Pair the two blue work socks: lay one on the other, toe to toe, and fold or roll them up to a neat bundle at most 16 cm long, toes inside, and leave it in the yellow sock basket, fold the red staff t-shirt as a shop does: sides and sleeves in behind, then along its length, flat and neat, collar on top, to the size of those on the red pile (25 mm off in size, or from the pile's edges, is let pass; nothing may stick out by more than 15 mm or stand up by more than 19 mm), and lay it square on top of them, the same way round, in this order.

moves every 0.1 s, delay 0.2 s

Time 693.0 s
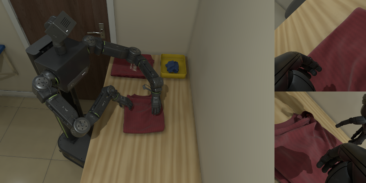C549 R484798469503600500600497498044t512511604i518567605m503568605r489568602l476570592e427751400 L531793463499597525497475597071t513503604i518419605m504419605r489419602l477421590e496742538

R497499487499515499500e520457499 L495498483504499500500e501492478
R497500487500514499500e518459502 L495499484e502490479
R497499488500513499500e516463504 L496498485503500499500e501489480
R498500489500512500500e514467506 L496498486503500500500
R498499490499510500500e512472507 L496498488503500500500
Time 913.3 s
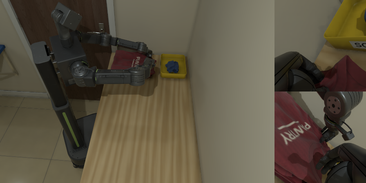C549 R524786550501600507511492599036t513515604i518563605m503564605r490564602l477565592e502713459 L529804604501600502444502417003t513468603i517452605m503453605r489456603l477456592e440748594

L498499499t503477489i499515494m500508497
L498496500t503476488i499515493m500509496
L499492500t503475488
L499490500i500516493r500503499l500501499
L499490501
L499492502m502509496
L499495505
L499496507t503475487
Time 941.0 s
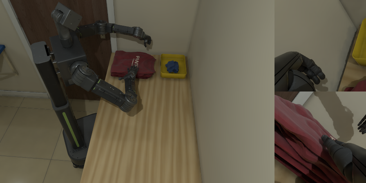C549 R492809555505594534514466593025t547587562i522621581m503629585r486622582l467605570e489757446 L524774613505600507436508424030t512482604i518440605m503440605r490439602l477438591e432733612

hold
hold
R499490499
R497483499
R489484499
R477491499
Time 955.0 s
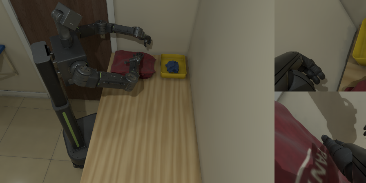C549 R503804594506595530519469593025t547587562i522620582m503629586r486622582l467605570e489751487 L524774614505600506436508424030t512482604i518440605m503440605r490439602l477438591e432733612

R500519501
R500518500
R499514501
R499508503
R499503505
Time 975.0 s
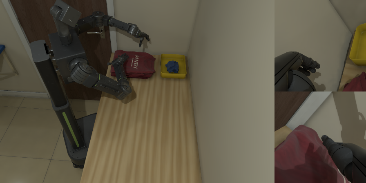C549 R472801580507595531520469593024t547587563i522618585m504631584r485619585l467602573e481763468 L517764606507599508431510429081t512510603i518411604m503410606r489410602l477412586e428718617

R510498448
R510497449
R511498449
R511498448
R512499448
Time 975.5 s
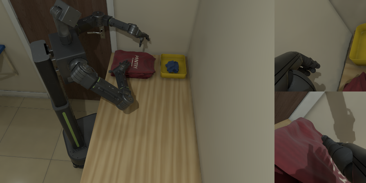C549 R477800557507595531520469593025t547587563i522618585m504631584r485619585l467602573e484759446 L517764606507599508431510429081t512510603i518411604m503410606r489410602l477412586e428718617

R512498448
R512499451e497472455
R511499454
R510499460
R508499466
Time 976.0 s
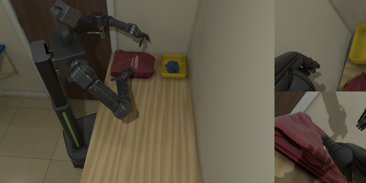C549 R482799536507595531520469593025t547587563i522618585m504631584r485619585l467602573e482749426 L518764606507599508431511429081t512510603i518411604m503410606r489410602l477412586e428718617

R505499478
hold
hold
hold
hold
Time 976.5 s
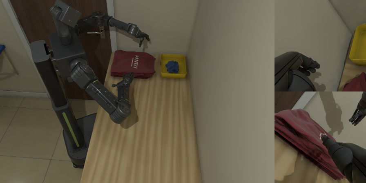C549 R485799525506595530520469593025t547587563i522618585m504631584r485619585l467602573e480743418 L518764606507599508431511429081t512510603i518411604m503410606r489410602l477412586e428718617

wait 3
R498500501
hold
hold
R499499500
hold
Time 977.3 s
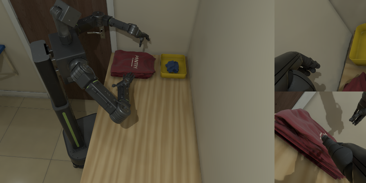C549 R485799525506595530520469593025t547587563i522618585m504631584r485619585l467602573e480744418 L518764606507599508431511429081t512510603i518411604m503410606r489410602l477412586e428718617

hold
R489501499501498500500
R479502498501496499500
R469503497502494499500
R464503497502494499500
R464504497502494500500
R468503497502494500500
R478502498
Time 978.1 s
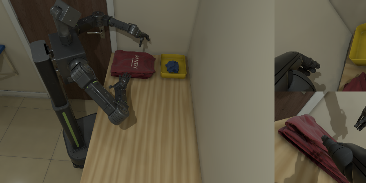C549 R475800524505594533514467593025t547587563i522618585m504631584r485619585l467602573e476747416 L517764606507599508431511429081t512510603i518411604m503410606r489410602l477412586e428718617

R488501499
hold
hold
hold
R498499511
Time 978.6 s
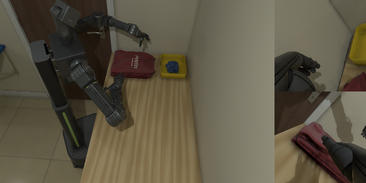C549 R468801524504594534510466593025t547587563i522618585m504631584r485619585l467602573e475748415 L518764606507599508431511429081t512510603i518411604m503410606r489410602l477412586e428718617

R497499522500501500500
R497499533499502500500
R497499540499503500500
R496499546
R494498550500503500500e509524550
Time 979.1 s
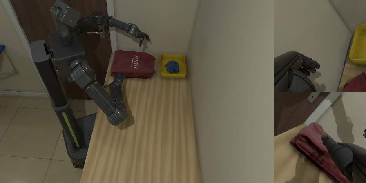C549 R468801533504594533511466593025t547587563i522618585m504631584r485619585l467602573e477754424 L518764606507599508431511429081t512510603i518411604m503410606r489410602l477412586e428718617

R494498553500503500500
R494498554500503500500
R494498554
R494498553500502500500
R495499553499502499500
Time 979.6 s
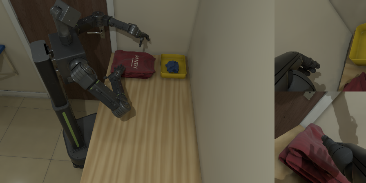C549 R466801553505594532515467593025t547587563i522618585m504631584r485619585l467602573e479764447 L518764606507599508431511429081t512510603i518411604m503410606r489410602l477412586e428718617

R494499554499502499500
R494499558500502499500e494504560
R493500560500502500500
R493501561
R493501560500502500500
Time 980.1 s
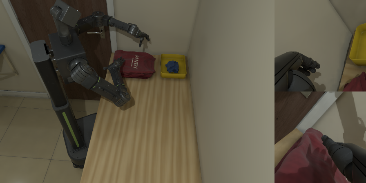C549 R464801577506595531517469593025t547587563i522618585m504631584r485619585l467602573e477767471 L517764606507599508431511429081t512510603i518411604m503410606r489410602l477412586e428718617

R494501556
R494501550e487486551
R495502540e493483542
R497504530e494485532
R498509519
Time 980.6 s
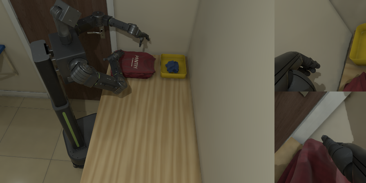C549 R461802601506595530519470593025t547587563i522618585m504631584r485619585l467602573e471763494 L517764606507599508431511429081t512510603i518411604m503410606r489410602l477412586e428718617

R499514511
R499521506
R499526504
R499525503
R499520501
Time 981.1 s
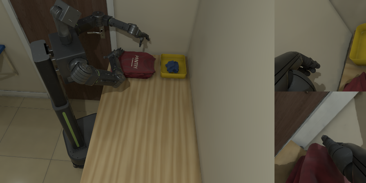C549 R460808609506595530519469593025t547587563i522618585m504631584r485619585l467602573e467763501 L517764606507599508431511429081t512510603i518411604m503410606r489410602l477412586e428718617

R498512500500501500500
R497506499i501503496r501500500
R497503499i501503495r500500499
R497500499i501503495r500500498
R498492498i500502497r500501498
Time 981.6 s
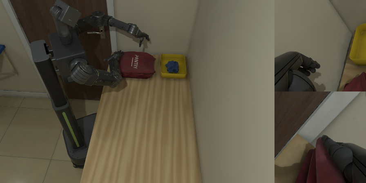C549 R459814610506595531520469593025t547587563i522619584m504631584r485620585l467603573e463764502 L517764606507599508431511429081t512510603i518411604m503410606r489410602l477412586e428718617

R499482498i500502496r501501497
R500473497i500503495r501501496e515490499
R501469496i500501499r500504492
R502474490r500502497
R502483483500499500500r500500501e512501484
